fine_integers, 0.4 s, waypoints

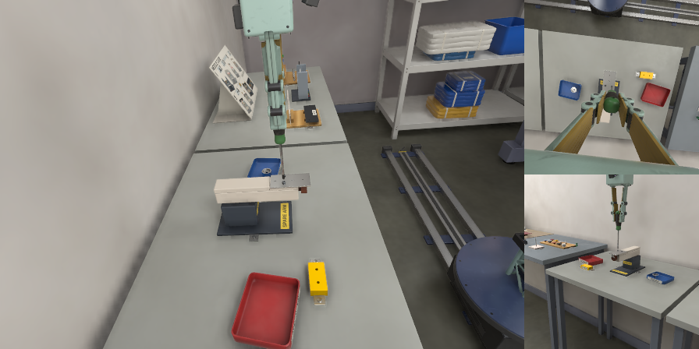R 908 142 316, 0 0 -100, 3 100 0, 30. Camera 882 706 570, 11 -80 -58, -99 -6 -11
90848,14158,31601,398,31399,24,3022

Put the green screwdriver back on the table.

90697,13489,33413,1496,31402,-243,2169
